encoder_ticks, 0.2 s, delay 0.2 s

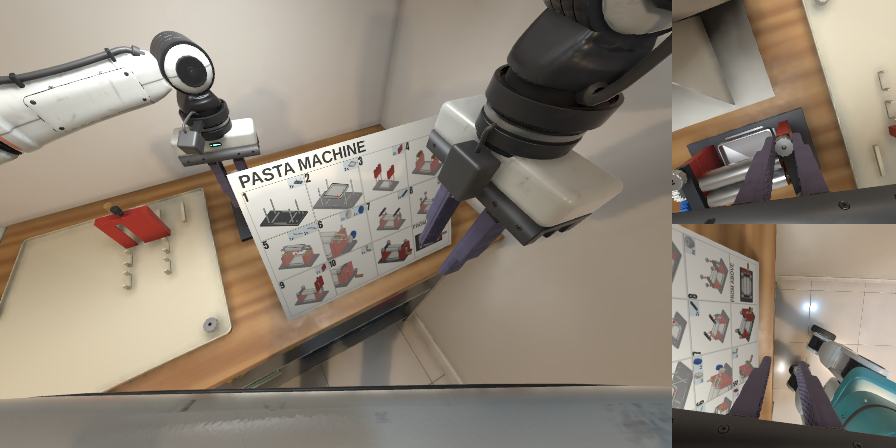R joints 126 42 -99 129 -60 87 155, 301 -140 230, 0 0 -100, -95 -32 0, 37. L joints 89 39 -86 90 90 -94 -114, 506 196 116, 0 0 -100, -25 97 0, 24. Torso joints 393. Base. Camera 145 -1 494, 61 -1 -80, -2 -100 0
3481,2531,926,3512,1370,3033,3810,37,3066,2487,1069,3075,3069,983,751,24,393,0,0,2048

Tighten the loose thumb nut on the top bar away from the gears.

3481,2531,927,3512,1370,3033,3810,37,3064,2487,1073,3076,3066,980,206,0,393,0,0,2048
